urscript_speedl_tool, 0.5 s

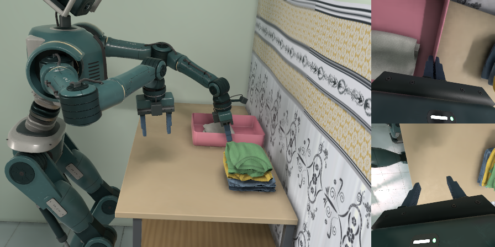R -63 482 1151, 7 99 15, 98 -10 18, 66. L 205 603 1409, 27 96 1, 2 0 -100, 3. Base. Camera 646, 2 37 93, 100 -6 0

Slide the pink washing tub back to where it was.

speedl(in_tool([0.000, 0.000, 0.000, 0.00, 0.00, 0.00]), a=5) # right
rq_move(103) # right
speedl(in_tool([0.001, -0.023, 0.000, 0.00, 0.00, 0.00]), a=5) # left
rq_move(245) # left
set_base([0.000, 0.000, 0.000])
